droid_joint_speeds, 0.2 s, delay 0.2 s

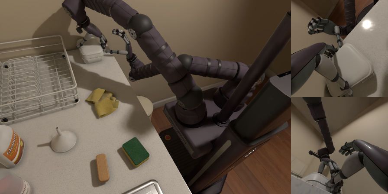R joints -61 99 -34 57 19 -104 35, 572 387 998, 32 87 38, 0 -40 92, 106, tips 15 -19 139, 21 102 141, 5 102 141, -12 103 136, -28 106 121. L joints 14 36 -13 51 14 88 -123, 611 494 962, 19 22 -96, 6 97 24, 114, tips 15 29 135, 21 -108 140, 4 -106 141, -13 -105 136, -27 -105 120. Torso joints 428. Camera -298 639 1570, 56 -34 -75, -43 -90 9

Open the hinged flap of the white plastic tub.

[0.00, 0.00, 0.00, 0.00, 0.00, 0.00, 0.00, 0.07, 0.000, 0.000, 0.000, 0.000, 0.000, 0.000, 0.000, 0.000, 0.000, 0.000, 0.000, 0.000, 0.000, 0.000, 0.000, 0.00, 0.00, 0.00, 0.00, 0.00, 0.00, 0.00, 0.11, 0.000, -0.024, 0.004, 0.000, 0.040, -0.001, 0.000, 0.040, -0.001, 0.002, 0.014, 0.002, -0.002, 0.014, 0.005, 0.000]
